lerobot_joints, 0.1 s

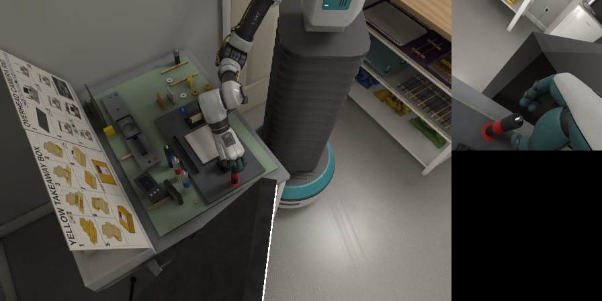R joints 18 28 101 47 -84 -25, 502 -310 974, 0 1 -100, 82 57 0, 40, tips 15 20 125, 23 74 126, 6 75 126, -10 40 66, -22 39 59. Torso joints 448. Base. Camera 1063 -298 1948, -52 -4 -85, -6 100 -1
{"j1.pos": 17.7, "j2.pos": 27.7, "j3.pos": 101.2, "j4.pos": 46.9, "j5.pos": -84.1, "j6.pos": -25.4, "grip.pos": 41, "thumb_x.pos": 14.6, "thumb_y.pos": 19.6, "thumb_z.pos": 124.6, "index_x.pos": 23.5, "index_y.pos": 74.2, "index_z.pos": 125.7, "middle_x.pos": 6.2, "middle_y.pos": 74.5, "middle_z.pos": 125.6, "ring_x.pos": -10.2, "ring_y.pos": 40.5, "ring_z.pos": 66.1, "little_x.pos": -21.6, "little_y.pos": 38.7, "little_z.pos": 59.4, "t1.pos": 447.5, "forward.pos": 0.0, "left.pos": 0.0, "turn_left.pos": 0.0}

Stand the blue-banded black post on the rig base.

{"j1.pos": 16.2, "j2.pos": 34.2, "j3.pos": 105.0, "j4.pos": 49.4, "j5.pos": -82.8, "j6.pos": -16.8, "grip.pos": 44, "thumb_x.pos": 14.6, "thumb_y.pos": 18.3, "thumb_z.pos": 124.6, "index_x.pos": 23.3, "index_y.pos": 75.1, "index_z.pos": 125.9, "middle_x.pos": 6.1, "middle_y.pos": 75.5, "middle_z.pos": 125.8, "ring_x.pos": -10.4, "ring_y.pos": 40.7, "ring_z.pos": 65.2, "little_x.pos": -21.3, "little_y.pos": 38.7, "little_z.pos": 59.6, "t1.pos": 447.5, "forward.pos": 0.0, "left.pos": 0.0, "turn_left.pos": 0.0}
